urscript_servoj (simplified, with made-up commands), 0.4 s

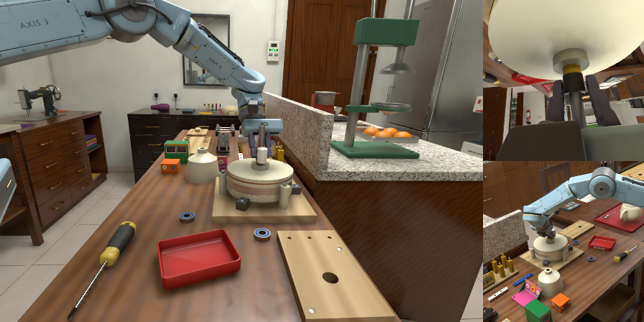R joints -4 65 -5 57 -53 88 -83, 701 -76 133, -20 -51 -84, 94 -35 -1, 29. Torso joints 583. Base. Camera 323 -576 312, 53 79 -31, 84 -55 2
servoj([-0.0705, 1.1336, -0.0888, 0.9927, -0.9173, 1.5354, -1.4461])
rq_move(153)
set_torso([0.583])
set_base([0.000, 0.000, 0.0000])

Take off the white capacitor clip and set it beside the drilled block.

servoj([-0.0705, 1.1375, -0.0895, 0.9811, -0.9182, 1.5426, -1.4528])
rq_move(255)
